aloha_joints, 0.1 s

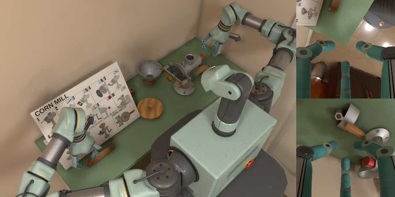R joints 79 81 -79 91 -113 93 67, 456 -517 165, 19 15 -97, -11 99 13, 34, tips 0 -25 147, 21 12 146, -22 12 146. L joints 84 66 -74 131 -128 124 -99, 357 300 210, -1 0 -100, -52 -85 1, 45, tips 0 30 146, 26 -15 147, -26 -15 147. Torso joints 384. Base. Camera -187 478 1227, 46 -41 -79, -67 -75 0
[1.467, 1.149, -1.288, 2.294, -2.225, 2.163, -1.727, 0.31, 0.000, 0.030, 0.146, 0.026, -0.015, 0.147, -0.026, -0.015, 0.147, 1.379, 1.408, -1.379, 1.596, -1.975, 1.617, 1.168, 0.24, 0.000, -0.025, 0.147, 0.021, 0.012, 0.146, -0.022, 0.012, 0.146, 0.384, 0.000, 0.000, 0.000]

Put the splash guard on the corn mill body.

[1.467, 1.149, -1.288, 2.294, -2.226, 2.164, -1.727, 0.31, 0.000, 0.030, 0.146, 0.027, -0.016, 0.147, -0.026, -0.016, 0.147, 1.268, 1.379, -1.415, 1.551, -2.034, 1.476, 1.307, 0.24, 0.000, -0.025, 0.147, 0.022, 0.013, 0.146, -0.022, 0.012, 0.146, 0.384, 0.000, 0.000, 0.000]
